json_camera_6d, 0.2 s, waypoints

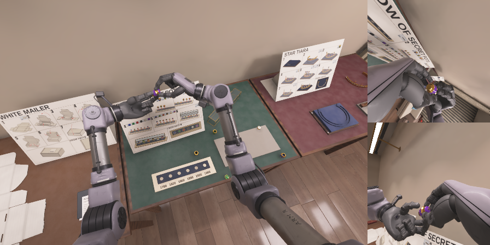R -93 -121 646, -90 32 31, -40 -87 -27, 11, tips 16 35 123, 22 61 125, 5 59 124, -12 43 56, -28 40 51. L -121 -109 651, 88 -42 -21, -20 6 -98, 30, tips 15 -24 124, 22 -70 126, 5 -69 125, -11 -40 65, -27 -38 59. Base. Head -17 60. Camera 877, 0 -50 -87
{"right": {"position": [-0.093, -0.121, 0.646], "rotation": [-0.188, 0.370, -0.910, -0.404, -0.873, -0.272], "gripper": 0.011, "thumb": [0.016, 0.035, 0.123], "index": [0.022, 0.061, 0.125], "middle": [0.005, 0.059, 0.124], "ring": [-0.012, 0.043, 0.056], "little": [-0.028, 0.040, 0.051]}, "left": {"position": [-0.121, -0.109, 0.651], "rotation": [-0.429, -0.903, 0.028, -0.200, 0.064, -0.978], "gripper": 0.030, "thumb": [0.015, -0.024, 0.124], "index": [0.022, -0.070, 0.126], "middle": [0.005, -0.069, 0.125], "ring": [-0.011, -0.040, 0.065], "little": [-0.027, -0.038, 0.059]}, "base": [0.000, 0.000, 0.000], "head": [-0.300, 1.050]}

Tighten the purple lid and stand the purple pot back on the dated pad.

{"right": {"position": [-0.090, -0.122, 0.645], "rotation": [-0.188, 0.370, -0.910, -0.404, -0.873, -0.272], "gripper": 0.000, "thumb": [0.018, 0.058, 0.114], "index": [0.021, 0.047, 0.120], "middle": [0.005, 0.051, 0.120], "ring": [-0.012, 0.042, 0.057], "little": [-0.027, 0.039, 0.051]}, "left": {"position": [-0.127, -0.106, 0.653], "rotation": [-0.429, -0.903, 0.028, -0.199, 0.064, -0.978], "gripper": 0.046, "thumb": [0.015, -0.015, 0.124], "index": [0.023, -0.079, 0.126], "middle": [0.005, -0.078, 0.125], "ring": [-0.011, -0.040, 0.066], "little": [-0.027, -0.038, 0.059]}, "base": [0.000, 0.000, 0.000], "head": [-0.300, 1.051]}
